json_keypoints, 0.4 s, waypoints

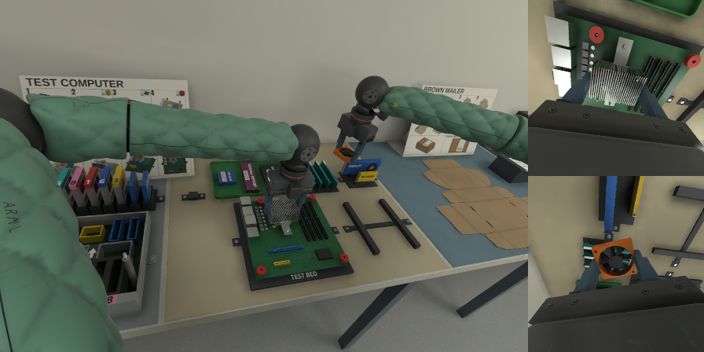R 812 -251 933, 0 0 -100, -94 -35 0, 59. L 649 13 873, 0 0 -100, 1 -100 0, 80. Base. Camera 208 247 1380, 72 -27 -64, -23 -96 14
{"right": {"points": [812.7, -250.5, 1052.7, 849.2, -236.7, 932.6, 775.5, -264.3, 932.8]}, "left": {"points": [649.4, 13.1, 993.2, 649.3, -36.5, 873.1, 648.5, 63.0, 873.2]}, "base": [0.0, 0.0, 0.000]}

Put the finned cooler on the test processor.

{"right": {"points": [813.1, -249.6, 1052.4, 847.0, -236.8, 932.3, 779.0, -262.8, 932.4]}, "left": {"points": [650.3, 14.4, 993.2, 649.8, -42.0, 873.7, 648.0, 68.5, 872.6]}}
